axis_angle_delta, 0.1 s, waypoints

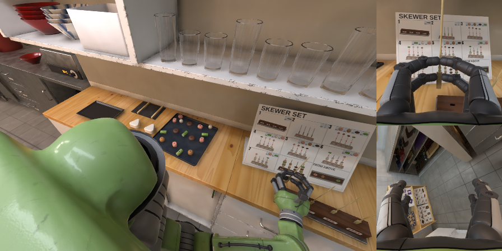R 214 -619 98, -44 -61 -66, -1 74 -67, 126, tips 18 -74 147, 18 74 147, -18 74 147, -18 -74 147. L 565 12 140, 93 37 0, 37 -93 0, 0, tips 18 7 131, 18 -6 131, -18 -11 131, -18 12 131. Base. Head 48 44. Camera 87 53 671, 48 54 -69, 74 -67 0

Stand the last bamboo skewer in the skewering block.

right position: 0.0 0.3 0.2; rotation: -0.10 -0.87 0.48 0.8; thumb: 0.0 0.0 0.0; index: 0.0 0.0 0.0; middle: 0.0 0.0 0.0; ring: 0.0 0.0 0.0
left position: 0.0 0.3 0.0; rotation: -0.48 0.08 0.87 0.5; thumb: 0.0 -0.8 -0.5; index: 0.0 1.4 -0.9; middle: 0.0 1.2 -0.7; ring: 0.0 -1.5 -1.0
base: 0.1 -2.6 -1.2
head: -0.4 0.0
